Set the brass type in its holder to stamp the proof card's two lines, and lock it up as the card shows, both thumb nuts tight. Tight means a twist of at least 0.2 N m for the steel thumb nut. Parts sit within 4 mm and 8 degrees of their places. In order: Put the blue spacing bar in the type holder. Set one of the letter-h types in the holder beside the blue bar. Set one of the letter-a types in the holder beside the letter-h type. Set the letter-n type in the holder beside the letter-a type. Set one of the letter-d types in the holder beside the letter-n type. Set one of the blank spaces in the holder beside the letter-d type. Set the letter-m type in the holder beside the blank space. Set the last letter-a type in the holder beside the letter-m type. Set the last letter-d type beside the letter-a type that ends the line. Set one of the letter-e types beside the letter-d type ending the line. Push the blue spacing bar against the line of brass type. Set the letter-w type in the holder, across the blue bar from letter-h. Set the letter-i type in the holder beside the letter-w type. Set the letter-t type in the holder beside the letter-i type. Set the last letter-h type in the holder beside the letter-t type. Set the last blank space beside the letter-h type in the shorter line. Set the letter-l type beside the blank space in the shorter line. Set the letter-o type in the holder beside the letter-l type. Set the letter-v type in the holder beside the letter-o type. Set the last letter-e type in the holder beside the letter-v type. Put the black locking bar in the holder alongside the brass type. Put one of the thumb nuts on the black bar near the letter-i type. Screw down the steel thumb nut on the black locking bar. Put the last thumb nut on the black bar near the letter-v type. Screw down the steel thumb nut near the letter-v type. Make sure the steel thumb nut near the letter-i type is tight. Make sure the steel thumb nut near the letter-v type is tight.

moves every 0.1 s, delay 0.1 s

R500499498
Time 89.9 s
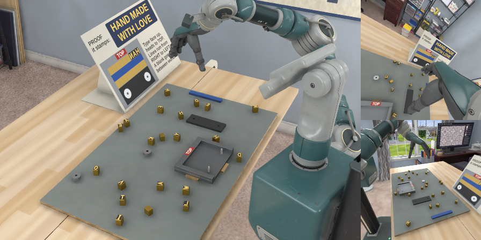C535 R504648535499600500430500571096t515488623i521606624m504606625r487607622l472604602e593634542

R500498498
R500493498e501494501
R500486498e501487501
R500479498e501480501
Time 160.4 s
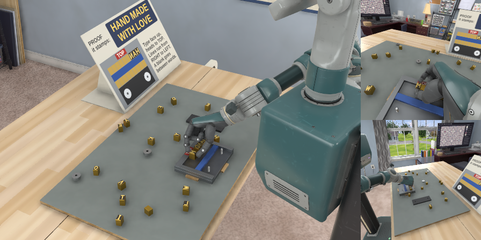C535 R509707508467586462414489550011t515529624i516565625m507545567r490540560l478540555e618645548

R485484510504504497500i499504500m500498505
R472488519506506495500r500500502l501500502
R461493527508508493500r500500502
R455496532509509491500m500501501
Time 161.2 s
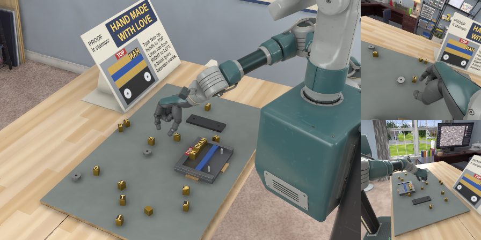C535 R485701527477595482423493563016t515525624i515569625m506544574r490540566l478540559e590638552

R453498534508510490500
R453500533507510490500
R453501534507510489500
R462505528506509491500
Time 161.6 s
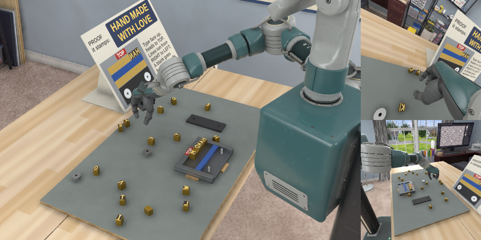C535 R466701542489599493432497573016t515525624i515569625m506543574r490540566l478539559e567634547

R474509519505507493500
R488510509503504496500
R496505503
R500501500501501500500
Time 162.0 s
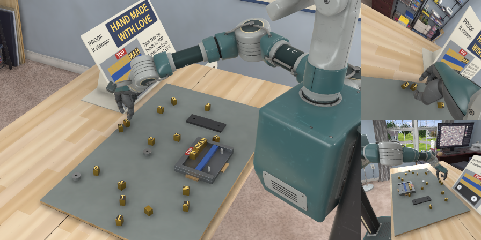C535 R454704551500600500439500579016t515525624i515569625m506543574r490540566l478539559e551635539

hold
hold
R499505499
R499512501500501500500
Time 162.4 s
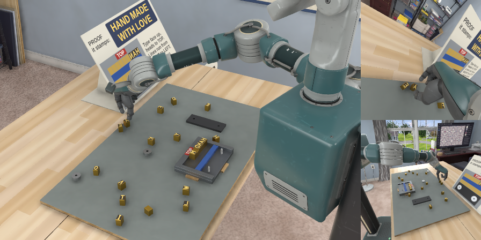C535 R454704551500600500440500580016t515525624i515569625m506543574r490540566l478539559e551635539

R500516501
R500515501
R500511499
R500505498
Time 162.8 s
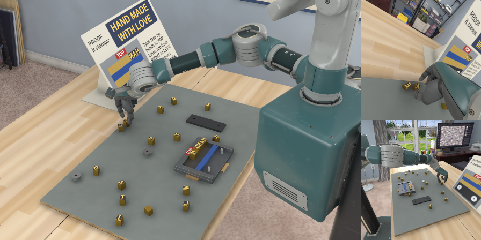C535 R454710552500600500440500580016t515525624i515569625m506543574r490540566l478539559e550638538

hold
hold
Rt499505500i500495500
Rt500509500i501490500
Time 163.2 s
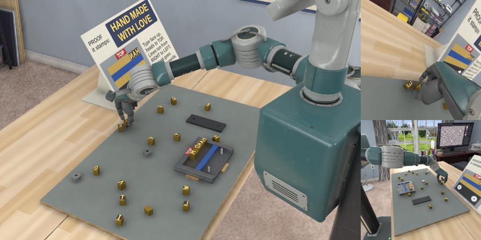C535 R454711552500600500440500580016t515525624i515569625m506543574r490540566l478539559e550639538

Rt500504499i501497499m500500499
Rt500501500i500499500m499500500
Rt500498500i500501500
Rt500503500i500495500m500500499r500500499
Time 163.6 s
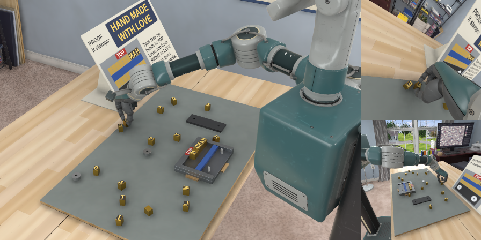C535 R454711552500600500440500580008t515530624i516564625m506544574r490540566l478539559e550639538

Rt501507498i501492498m501500497r500500497l501500497
Rt500502500i500499500m501500500r500500501l501500500
Ri500499500m500500501r500500501
Rt500505499i500495499m499500500r500501500l500501500
